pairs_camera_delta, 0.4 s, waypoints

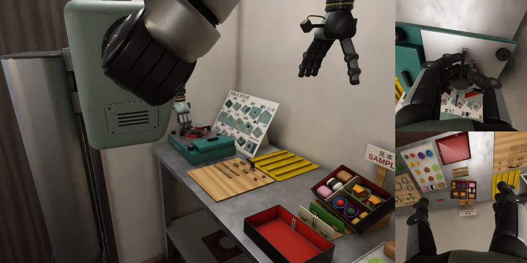R 337 -147 661, 2 94 34, -34 -31 89, 126, tips 0 -75 145, 23 74 147, 0 74 147, -23 74 147. L -75 -18 1383, 11 96 25, -48 -17 86, 0, tips 0 11 144, 23 -6 146, 0 -7 146, -23 -8 146. Base. Camera 1432, -3 -94 -34

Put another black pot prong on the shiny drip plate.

R: position x=+0 y=+0 z=+0 index index_x=+0 index_y=+0 index_z=+0 middle middle_x=+0 middle_y=+0 middle_z=+0 ring ring_x=+0 ring_y=+0 ring_z=+0 | L: position x=+1 y=+10 z=+3 rotation rx=+0.0 ry=+0.0 rz=+0.0 grip=-1 thumb thumb_x=+0 thumb_y=-20 thumb_z=-11 index index_x=+0 index_y=+11 index_z=-5 middle middle_x=+0 middle_y=+11 middle_z=-5 ring ring_x=+0 ring_y=+9 ring_z=-4 | base forward=+0 left=+0 turn_left=+0.0
